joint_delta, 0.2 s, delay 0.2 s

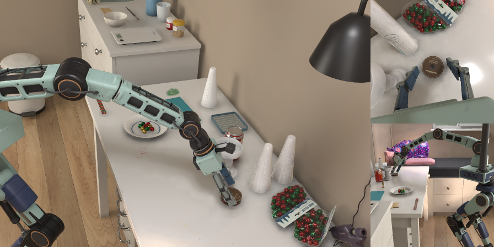R joints -18 71 10 48 -16 30 8, 794 307 38, 49 19 -85, 37 -93 1, 87. Torso joints 268. Camera 1040 -737 995, -31 77 -56, 91 41 6

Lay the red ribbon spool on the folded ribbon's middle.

R501518501491500490496500
